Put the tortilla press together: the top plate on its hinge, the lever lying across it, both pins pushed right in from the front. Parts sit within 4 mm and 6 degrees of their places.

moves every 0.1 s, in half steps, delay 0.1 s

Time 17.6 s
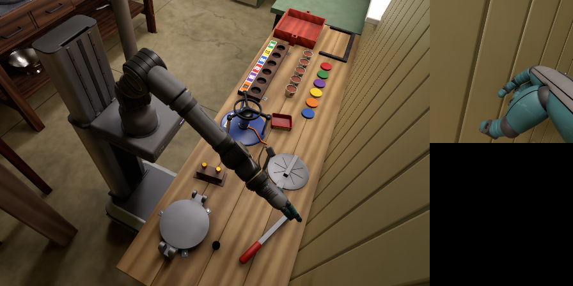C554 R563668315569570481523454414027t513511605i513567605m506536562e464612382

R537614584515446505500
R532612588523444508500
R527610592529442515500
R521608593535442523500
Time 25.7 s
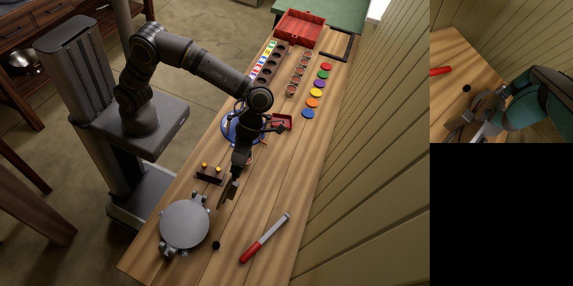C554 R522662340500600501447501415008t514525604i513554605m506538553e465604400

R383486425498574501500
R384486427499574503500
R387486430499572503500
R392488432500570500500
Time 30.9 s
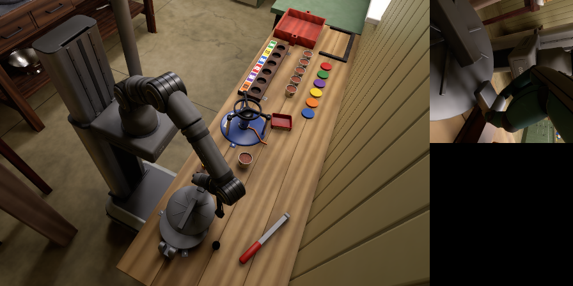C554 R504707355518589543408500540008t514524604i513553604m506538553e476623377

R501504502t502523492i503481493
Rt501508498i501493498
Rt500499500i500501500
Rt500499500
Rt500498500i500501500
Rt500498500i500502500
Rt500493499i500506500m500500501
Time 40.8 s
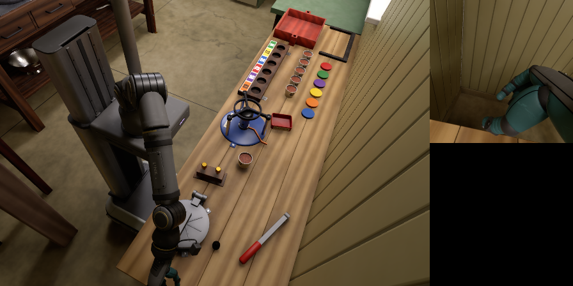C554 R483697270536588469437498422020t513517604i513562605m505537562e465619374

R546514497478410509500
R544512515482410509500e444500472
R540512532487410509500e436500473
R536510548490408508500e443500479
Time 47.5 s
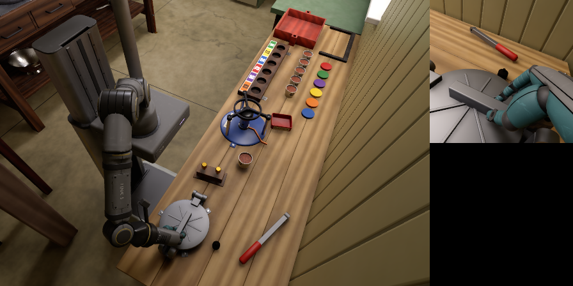C554 R484712315522586545590500456004t512527604i513551605m505537553e448624364

hold
R500500504
hold
hold
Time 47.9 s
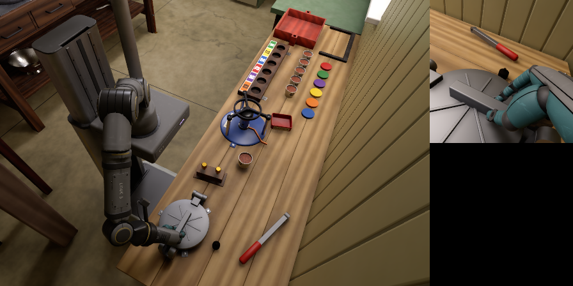C554 R484712315522587545590500456004t512527604i513551605m505537553e448624364

R501500504
R504500505
hold
Rt506530485m500501500
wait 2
R500498500t502517494i503483493
R497498497t499500500i500500501m500499500
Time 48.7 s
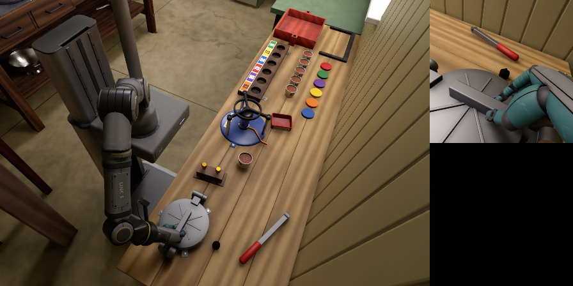C554 R484712316522586545590500456005t513527604i513551605m505538553e448624364

Rt500499500i500501500
Rt500499500i500501500
Rt500499500i500501499
R499498498t500498499i500502499
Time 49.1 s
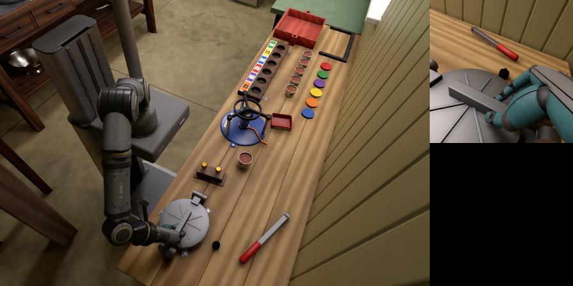C554 R484712315522586545590500456008t513525605i513554606m505537553e448624364

R499484496t500492499i500508499m500500503
R502468493t500492500i500509500
R519458488502504499500i500506500m500500506
R542458486504508499500i500501500m500500505
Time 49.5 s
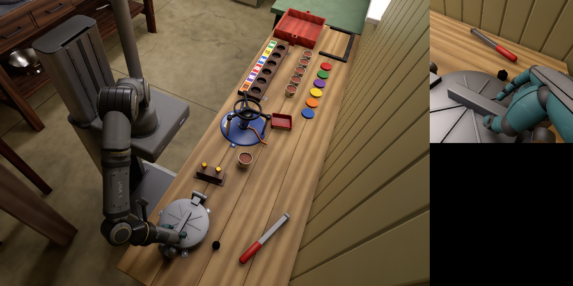C554 R483710315522586545590500456018t512518604i513562605m505537556e448623364

R579472487506514498500m500500505
R607488489507518495500t500501500
R630502493509522495500t500501500m500500502
R637508494508524493500
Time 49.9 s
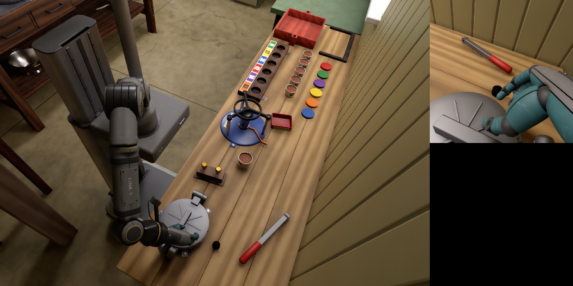C554 R495705312526585546587500450020t512517604i513562605m505537561e451622366

R642512495510524492500e541522495
R643514494510524492500
R645516493510526492500
R647516493510526492500
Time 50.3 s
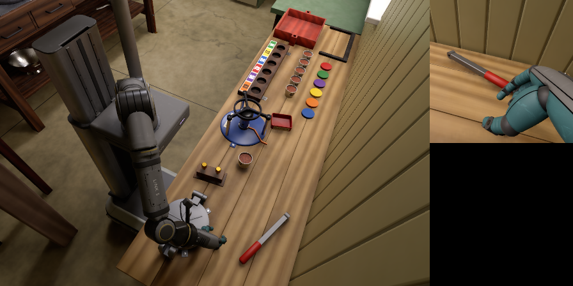C554 R517707311535581547580500440019t513517604i513562605m505537562e458626365

R645516493509524490500
R639518494509524490500
R626516494509522490500
R607514495508518493500
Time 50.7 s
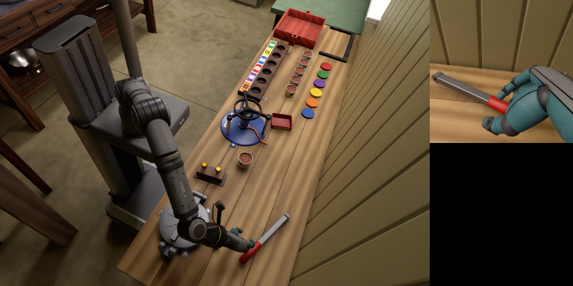C554 R539710310545577546571500430019t513517604i513562605m505537562e467632364

R574508497504512494500
hold
hold
R504500499500502500500
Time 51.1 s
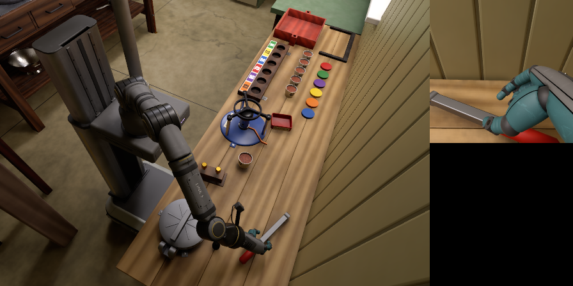C554 R551711310550574545567500426019t513517604i513562605m505537562e473638364

hold
hold
hold
R501514504t500501500i500499500
R505528507t501506499i501494499
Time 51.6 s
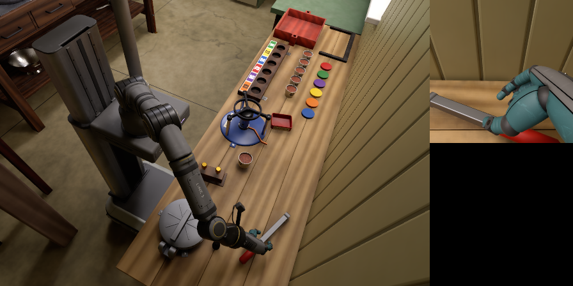C554 R551711309550574545566500425019t513517604i513562605m505537562e473639364

R508544510t500501500i500499500
R512548510t500507499i500494499
R512548510t500498501i500502501e501528491
R512540510i500502501
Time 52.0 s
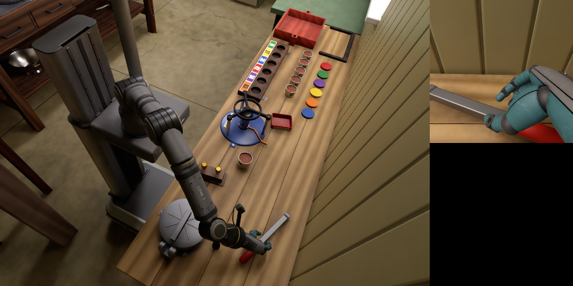C554 R553718311550574545566500425012t513522604i513557605m505537562e474643363

R507528508
hold
hold
hold
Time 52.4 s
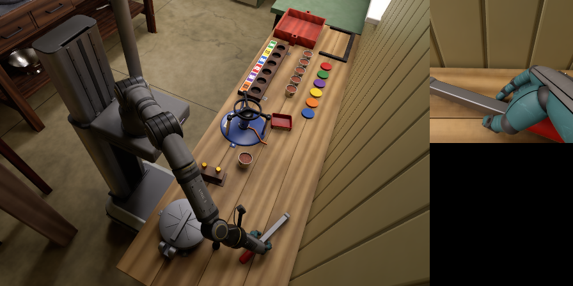C554 R554722312550574544566500425017t513519605i513560606m506537562e474645362

hold
Rm499500501
Rm499500502
hold
hold
hold
Rm500501502
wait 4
Rm501500501
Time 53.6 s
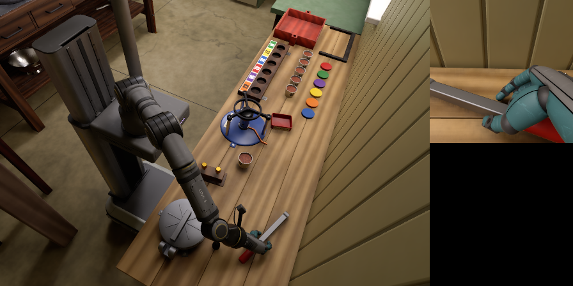C554 R554722312550574544566500425017t513518605i513560606m505537563e474645362

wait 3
Rt500504500i500496500
Rt500507500i500494500m499500499
Ri500494500
Rt500501500i500493500
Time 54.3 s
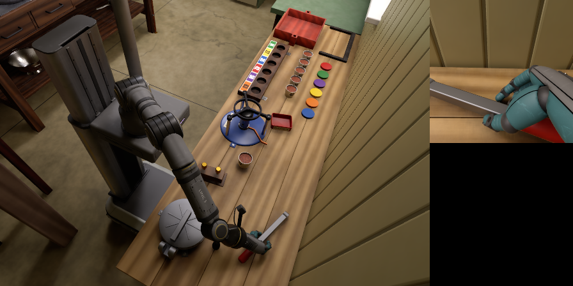C554 R554722312550574545566500425013t513521605i513557606m506537563e474645362

Rt500500499i500493499
Ri500493499
Rt500503499i500498499
Rt501512497i502491497m500500499
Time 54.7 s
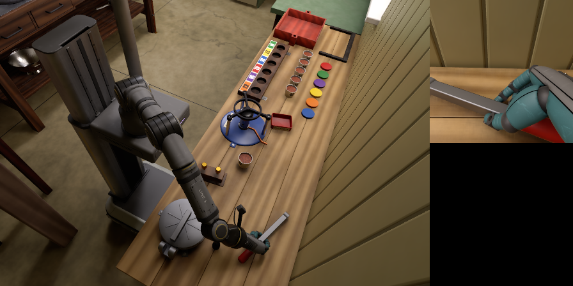C554 R554722312550574545566500425009t513522604i513550606m505537562e474645362

Rt502519495i503485494m500500497
Ri503485494
R500496500m500500497
R498484501i501484494m500500497
R494468502
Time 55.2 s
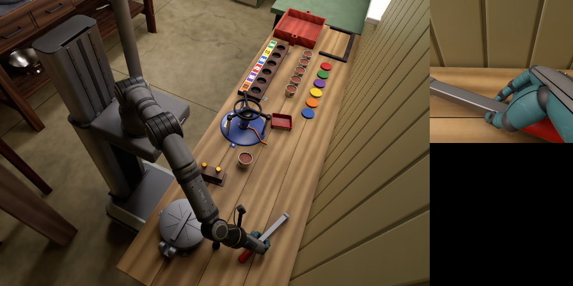C554 R554722312550574544566500425006t513525604i515550605m505537559e474645362

R487448505t502518494i502483493m500500497
R476434511t503520493i504481491
R463424516t504522492i504479490m500500498
R451424523t504523491i504478490m500500498
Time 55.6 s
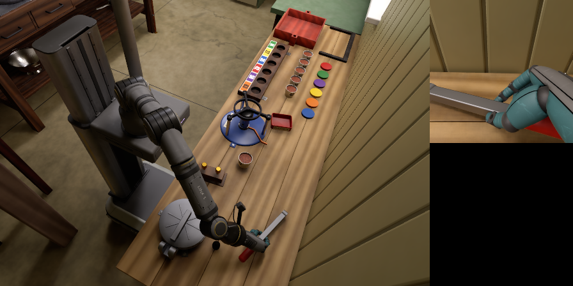C554 R553716312550574544566500425006t512525604i513549605m505537556e473640364

R444430526m500500498
R442442529500500500500
R457460521
hold
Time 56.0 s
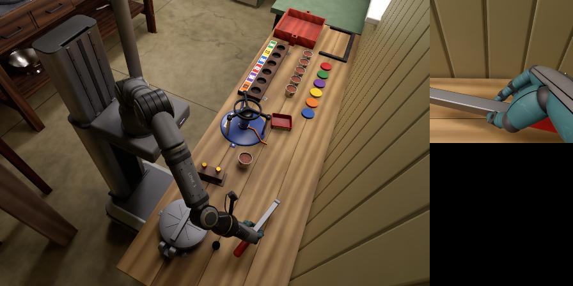C554 R545706316550574544566500425005t511526604i515550606m505537554e468628368

R490490506t506522492m500501499
hold
hold
hold
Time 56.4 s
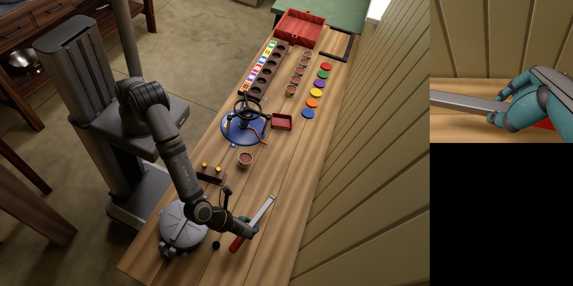C554 R542703318550574544566500425005t511526604i515550606m505538553e466624369

B500501500
Rt507522492 B500509500
B499523500
B499539500
